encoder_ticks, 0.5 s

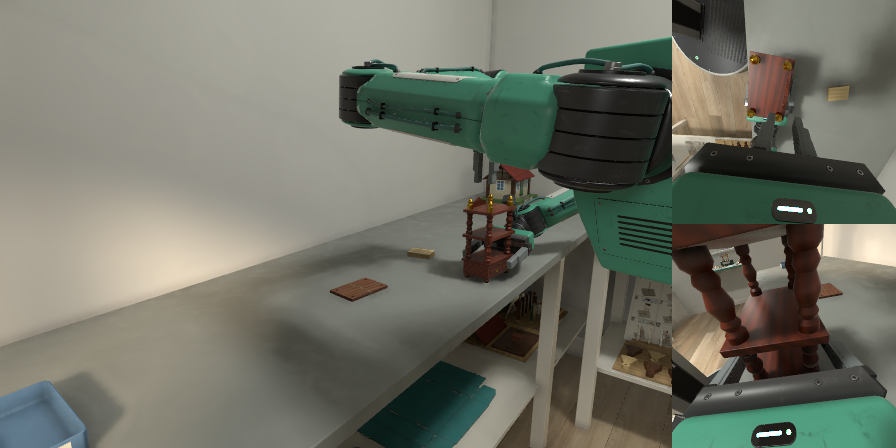R joints 73 51 -107 106 -12 38 -113, 466 -75 43, -17 95 -26, 98 17 0, 105. L joints 99 6 -87 94 99 -94 8, 504 -94 229, 0 0 -100, 99 17 0, 26. Torso joints 553. Base. Camera -189 743 371, 83 -50 -23, -52 -85 -3
2873,2631,828,3250,1913,2479,758,105,3170,2122,1060,3115,3169,983,2135,26,553,0,0,2048

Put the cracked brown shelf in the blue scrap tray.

2887,2702,829,3220,1910,2580,749,105,3153,2303,1049,3221,3156,984,2059,26,554,0,0,2048
